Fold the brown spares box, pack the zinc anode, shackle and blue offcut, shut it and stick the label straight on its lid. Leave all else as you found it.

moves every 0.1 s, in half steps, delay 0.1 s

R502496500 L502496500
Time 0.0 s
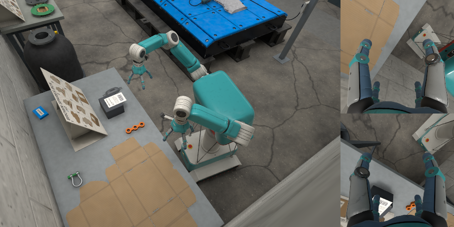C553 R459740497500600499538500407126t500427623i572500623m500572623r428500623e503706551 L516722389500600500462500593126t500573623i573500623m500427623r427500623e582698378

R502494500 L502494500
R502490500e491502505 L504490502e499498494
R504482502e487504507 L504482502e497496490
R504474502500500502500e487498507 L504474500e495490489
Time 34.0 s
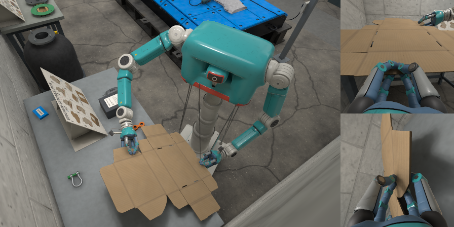C553 R457745374524523406528591529008t500491624i515500623m500512624r490500624e445708493 L551783380412487454474431567000t500505622i508500623m500491622r491500623e650751438

Ri495500500r501500500 Lt501475480m501537463
Rt500508495i491500495m500488494r510500494 Lt501475480m501537463
Rt500520487i474500481m500472481r526500480 Lt501475480i461500455m501537462
Rt500529478i464500466m500461465r538500463 Lt501475480m501537462
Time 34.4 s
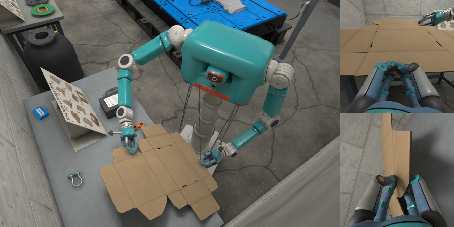C553 R457745374524523406528591529006t500492623i512500624m500512623r491500624e445708493 L551783380412487454474431567000t500505622i508500623m500491622r491500623e650751438

Rt500529475i464500464m500461461r539500458 Lt501475480m501537462
Rt500528476i465500466m500463462r538500459 Lt501476480m501537462
Ri466500467m500463463 Lt501476480m501537462
Ri466500468 Lt501476480m501537462
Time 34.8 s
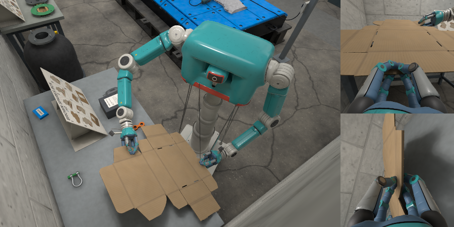C553 R457745374524523406528591529000t500495622i509500621m500508622r493500623e445708493 L552783380412487454474431567000t500505622i508500623m500491622r491500623e650751438

Lt501476481m501537463
Lt501476481m501537463
R496502500502502500500 L500502500507500495500t501476481m501537463
R490522495514504499500 L504486502512500485500t501476481m501537463
R485538490524506498500 L506468505519500474500t501476481m502537463
R489532491522502506500 L506458505521500466500t501476481m502537463
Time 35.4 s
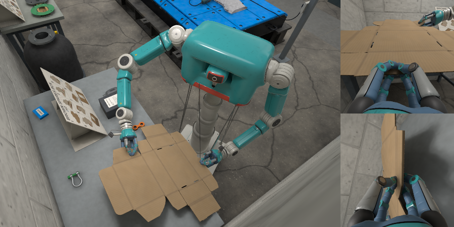C553 R456749374523529407529589535000t500495622i509500621m500508622r493500623e445706491 L552780380412494453470430565000t500505622i508500623m500491622r492500623e653750439

R496518496512494517500 L506452505522500462500t501476481m502536463
R506498503503484532500i467500469m499463463r538500459 L504452504522500464500t501476481m502536463
R515484510496476544500 L502456502519500468500t501475481m502536463
R523474514491470547500 L500468502514500477500t501475480m502536463
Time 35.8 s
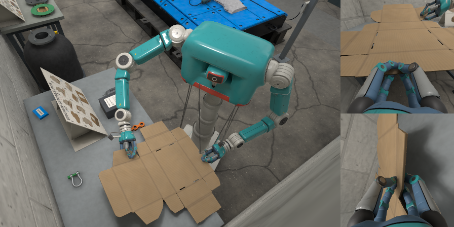C553 R455752373523539411511590542000t500495622i509500621m500508622r493500623e444700486 L553772381414524455452431555001t500506622i507500622m500491622r492500622e662747440

R530470517491468549500 L500478500508500485500t501475480m502537463
R534470519491468549500 L498484498503500490500t501475480m502537462
R538470522489466549500 L498488498503500492500t501475480m502537462
R542472526489464549500 L496494500t501475480m502536462
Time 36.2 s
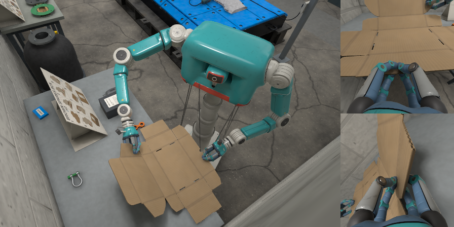C553 R461746376527541413470589533000t500495622i509500621m500508622r493500623e441693488 L554768381417535456445433551001t500506622i507500622m500492622r492500622e663747437

R547474531487464549500 Lt501475480m502536462
R549478531485466547500t499527476i466500470m499463462 L498500500t501475480m502536462
R551482533485466547500 L498500500t501475481m502536463
R555488535485466549500 L498502500t501475481m502536463
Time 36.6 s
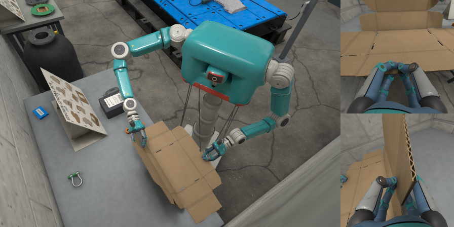C553 R471740383533542415434574511000t500495621i509500621m500508622r493500623e438687491 L553768381418536456444434551001t500506622i507500622m500492622r492500622e663747437

R559498538483468549500 L498502500t501475481m502536463
R561506538481470548500t499527476m499463462e498488500 L498502500500500502500t501475481i461500455m502536463
R561514538481472548500t499527476i467500471m499463462e501492494 L498502500t501475480m502536463
R559524538483474549500t499527476m499463461e504492484 L498502500t501475480m502536463
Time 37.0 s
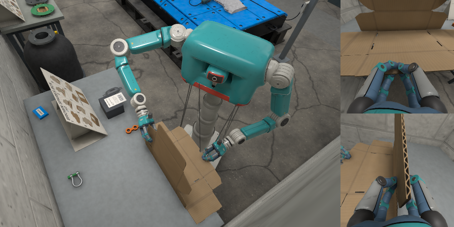C553 R484739391536542417412545484000t500495621i509500621m500508622r493500622e437684493 L554769381417534456445434551000t500505622i507500622m500492622r492500622e663747437

R555532535483474549500t499528476m499463461 L498502500502500502500t501475480m502536463
R545538531486478543500t499528476m499463461 L498502500500500502500t501475480m502536463
R536538524488484537500m499463461e509494467 L498504500t501475480m502536463
R524534518493488531500t499528475m499463461e512488461 L498504500500500500500t501475480m502536463
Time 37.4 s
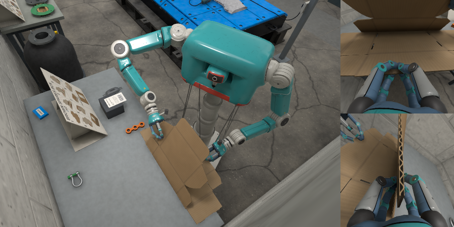C553 R495745398536542417407509464000t500495622i509500621m500508622r494500622e438683490 L554769381416532456447434552000t500505622i507500622m500492622r492500622e663747438

R515528512496490522500t499528475i468500472m498463461r538500458e509484465 L500504498502500502500t501475480m502536463
R498512502504500502500t499528475m498463461e506486478 L500504498502500502500t501475480m502536462
R481496490514510483500t499528475m498463461r537500459e498486500 L500504498500500502500t501475480i461500454m502536463
R464482478521518466500t499528475m498463461e492490517 L500506498500500502500t501475480m502536463
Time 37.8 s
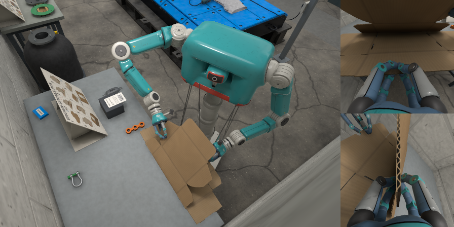C553 R498747400536542417408498460000t500495622i509500621m500508622r494500622e439681485 L554769381415530456448433553000t500505622i507500622m500492622r492500622e663747438

R453474471525524454500t499528475m498463461e492496523 L500506500500498502500t501475480m502536463
R445476466527526448500t499528475m498463461 L500506500500498502500t501475480m502536462
R441480462527526448500t499528475i468499473m498463461 L500506498500500502500t501476480m502536463
R439488462527528450500t499528476m498462461 L500506498t501476480m502536463
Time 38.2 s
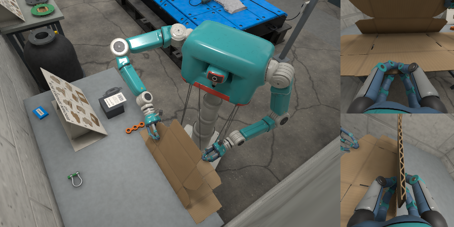C553 R489741394538542418409534476000t500495622i509500621m500508622r494500622e437681490 L553770381415526455450432554000t500505622i507500622m500492622r492500622e662747439

R438494460527530452500t499528475m498462460 L500506498502500500500t501476480m502536463
R441500462524530456500t499528475i468499473m498462460 Lt501476480m502536462
R449504467520528462500t499522483i474499481m498468472r532500471 Lt501476481m502536463r537500463
R466504477514520475500t500508495i490500495m499487493r513500492 L500504498502500498500t501476481m502536463
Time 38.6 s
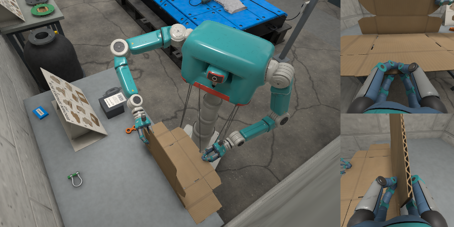C553 R477739386536543417424565501000t500495621i509500621m500508622r493500622e437683492 L553770381414524455452432555000t500505622i507500622m500492622r492500622e663747439

R483502488507510489500t500499500i501500500m500501500r499500500 Lt501476481m502536463
R491502493503506494500t500498500i502500500m500502500r498500500 Lt501476481m502536463
R494500495502504496500t500497500i503500500m500503500r497500500 Lt501476481m502536463
R496500496502504496500t500496499i503500499m500503499r496500499 Lt501476481m502536463
